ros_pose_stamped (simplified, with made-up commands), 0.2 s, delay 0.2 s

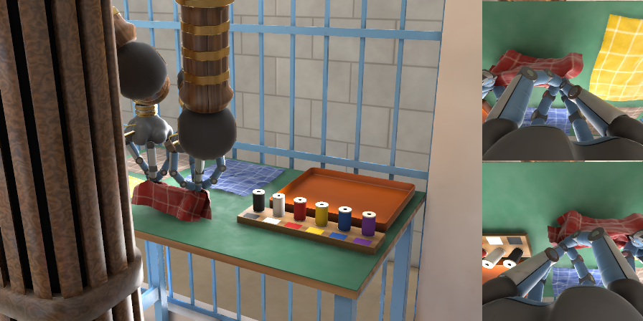R 454 72 68, 0 0 -100, 70 72 0, 0, tips 0 5 176, 15 2 169, 0 23 178, -17 1 169. L 452 230 69, 0 0 -100, -72 70 0, 0, tips 0 1 180, 15 0 168, 7 -11 174, -10 -11 182. Base. Camera -643 -750 618, 80 50 -33, 52 -85 -2
right_pose: {position: {x: 0.4539, y: 0.0723, z: 0.0685}, orientation: {x: -0.377, y: -0.926, z: 0.001, w: 0.001}}
right_gripper: {position: 0.0000}
right_thumb: {thumb_x: 0.0000, thumb_y: 0.0054, thumb_z: 0.1763}
right_index: {index_x: 0.0152, index_y: 0.0016, index_z: 0.1686}
right_middle: {middle_x: -0.0005, middle_y: 0.0234, middle_z: 0.1777}
right_ring: {ring_x: -0.0170, ring_y: 0.0008, ring_z: 0.1689}
left_pose: {position: {x: 0.4517, y: 0.2299, z: 0.0687}, orientation: {x: -0.388, y: 0.922, z: -0.001, w: 0.000}}
left_gripper: {position: 0.0000}
left_thumb: {thumb_x: 0.0000, thumb_y: 0.0010, thumb_z: 0.1797}
left_index: {index_x: 0.0153, index_y: -0.0003, index_z: 0.1684}
left_middle: {middle_x: 0.0068, middle_y: -0.0108, middle_z: 0.1742}
left_ring: {ring_x: -0.0096, ring_y: -0.0109, ring_z: 0.1823}
base: {forward: 0.0000, left: 0.0000, turn_left: 0.000}

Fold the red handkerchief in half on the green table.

right_pose: {position: {x: 0.4755, y: 0.0720, z: 0.0519}, orientation: {x: -0.378, y: -0.926, z: 0.000, w: 0.001}}
right_thumb: {thumb_x: 0.0000, thumb_y: 0.0250, thumb_z: 0.1627}
right_index: {index_x: 0.0054, index_y: 0.0003, index_z: 0.1631}
right_middle: {middle_x: -0.0005, middle_y: -0.0086, middle_z: 0.1570}
right_ring: {ring_x: -0.0079, ring_y: 0.0002, ring_z: 0.1642}
left_pose: {position: {x: 0.4725, y: 0.2308, z: 0.0513}, orientation: {x: -0.389, y: 0.921, z: -0.001, w: 0.001}}
left_gripper: {position: 0.0003}
left_thumb: {thumb_x: 0.0000, thumb_y: -0.0260, thumb_z: 0.1616}
left_index: {index_x: 0.0081, index_y: -0.0001, index_z: 0.1638}
left_middle: {middle_x: -0.0004, middle_y: 0.0137, middle_z: 0.1562}
left_ring: {ring_x: 0.0342, ring_y: 0.0001, ring_z: 0.1503}
